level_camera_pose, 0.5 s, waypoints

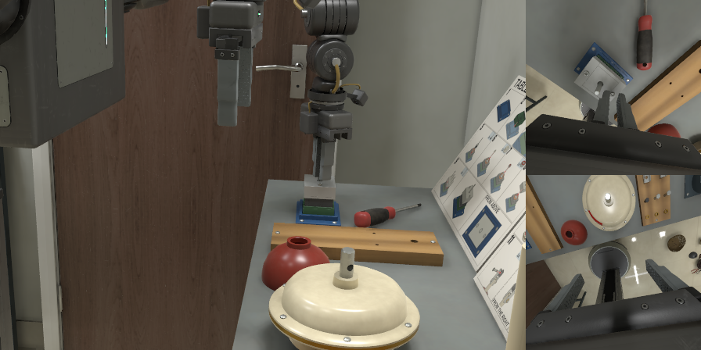R -27 150 791, 0 100 0, -11 0 -99, 110. L 122 346 1195, 0 100 0, 42 0 -91, 14. Base. Camera 444, 1 29 96, 100 -4 0
R493538448500600500489500401110 L531586549500600500542500409014 B500500500

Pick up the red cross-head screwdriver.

R493537448 L537585548500600500599500484050
